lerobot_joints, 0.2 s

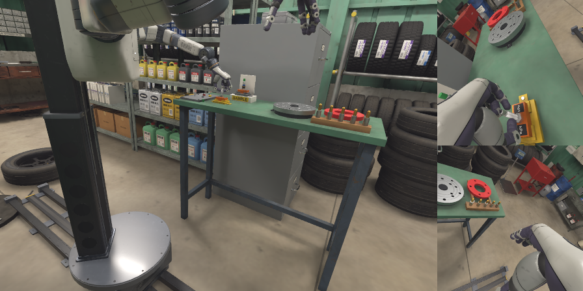R joints 91 56 -56 105 72 -97 42, 556 -286 1208, 0 0 -100, 100 0 0, 96, tips 15 -12 123, 21 106 124, 4 106 125, -13 107 122, -28 104 102. L joints 106 71 -123 107 82 -36 12, 539 326 939, -1 1 -100, -89 46 1, 7, tips 17 -31 107, 18 -63 108, 6 -43 74, -10 -40 66, -21 -39 60. Torso joints 710. Base. Camera 228 -903 1129, 23 90 -38, 97 -22 5
{"right_j1.pos": 91.2, "right_j2.pos": 56.3, "right_j3.pos": -56.4, "right_j4.pos": 104.9, "right_j5.pos": 72.3, "right_j6.pos": -97.3, "right_j7.pos": 41.8, "right_grip.pos": 100, "right_thumb_x.pos": 14.9, "right_thumb_y.pos": -12.0, "right_thumb_z.pos": 123.1, "right_index_x.pos": 21.1, "right_index_y.pos": 105.6, "right_index_z.pos": 124.2, "right_middle_x.pos": 3.9, "right_middle_y.pos": 106.3, "right_middle_z.pos": 125.3, "right_ring_x.pos": -12.5, "right_ring_y.pos": 106.7, "right_ring_z.pos": 121.6, "right_little_x.pos": -28.1, "right_little_y.pos": 104.4, "right_little_z.pos": 102.2, "left_j1.pos": 106.4, "left_j2.pos": 71.2, "left_j3.pos": -123.1, "left_j4.pos": 107.2, "left_j5.pos": 82.2, "left_j6.pos": -35.9, "left_j7.pos": 12.2, "left_grip.pos": 8, "left_thumb_x.pos": 17.1, "left_thumb_y.pos": -30.8, "left_thumb_z.pos": 106.7, "left_index_x.pos": 17.9, "left_index_y.pos": -62.7, "left_index_z.pos": 107.5, "left_middle_x.pos": 6.1, "left_middle_y.pos": -43.5, "left_middle_z.pos": 74.0, "left_ring_x.pos": -9.7, "left_ring_y.pos": -40.4, "left_ring_z.pos": 65.6, "left_little_x.pos": -21.0, "left_little_y.pos": -39.4, "left_little_z.pos": 59.6, "t1.pos": 709.8, "forward.pos": 0.0, "left.pos": 0.0, "turn_left.pos": 0.0}

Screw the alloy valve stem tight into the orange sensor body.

{"right_j1.pos": 91.0, "right_j2.pos": 56.4, "right_j3.pos": -56.4, "right_j4.pos": 105.0, "right_j5.pos": 72.2, "right_j6.pos": -97.1, "right_j7.pos": 41.8, "right_grip.pos": 100, "right_thumb_x.pos": 14.9, "right_thumb_y.pos": -12.0, "right_thumb_z.pos": 123.1, "right_index_x.pos": 21.1, "right_index_y.pos": 105.6, "right_index_z.pos": 124.3, "right_middle_x.pos": 3.9, "right_middle_y.pos": 106.3, "right_middle_z.pos": 125.3, "right_ring_x.pos": -12.6, "right_ring_y.pos": 106.7, "right_ring_z.pos": 121.6, "right_little_x.pos": -28.1, "right_little_y.pos": 104.4, "right_little_z.pos": 102.2, "left_j1.pos": 102.4, "left_j2.pos": 71.2, "left_j3.pos": -118.3, "left_j4.pos": 112.7, "left_j5.pos": 60.1, "left_j6.pos": -44.9, "left_j7.pos": 47.4, "left_grip.pos": 8, "left_thumb_x.pos": 17.1, "left_thumb_y.pos": -30.9, "left_thumb_z.pos": 106.7, "left_index_x.pos": 17.8, "left_index_y.pos": -63.0, "left_index_z.pos": 107.3, "left_middle_x.pos": 6.1, "left_middle_y.pos": -43.8, "left_middle_z.pos": 73.7, "left_ring_x.pos": -9.8, "left_ring_y.pos": -40.2, "left_ring_z.pos": 65.1, "left_little_x.pos": -20.6, "left_little_y.pos": -39.4, "left_little_z.pos": 59.9, "t1.pos": 711.2, "forward.pos": 0.0, "left.pos": 0.0, "turn_left.pos": 0.0}
